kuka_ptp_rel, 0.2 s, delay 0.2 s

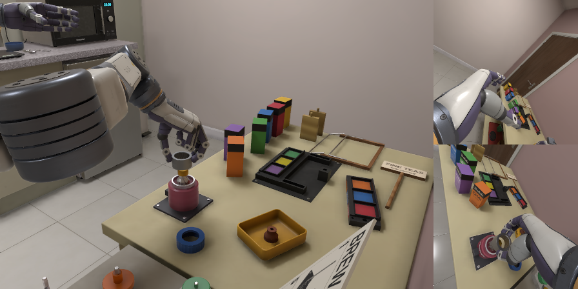R joints 122 66 -119 110 64 -84 89, 547 -403 130, 0 0 -100, 70 -71 0, 38, tips 15 19 124, 24 72 126, 6 72 125, -10 42 56, -22 42 51. L joints 57 16 -15 116 42 -75 91, 587 49 386, 28 -94 -17, -96 -27 -6, 96, tips 15 12 123, 21 -106 124, 4 -106 125, -13 -107 122, -28 -104 102. Torso joints 591. Camera 30 -847 471, 75 51 -42, 57 -82 2

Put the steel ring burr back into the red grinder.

R: PTP_REL {A1 -0.84, A2 0.05, A3 -0.23, A4 0.10, A5 -0.70, A6 0.66, A7 0.57}
R: GRIP(22.9)
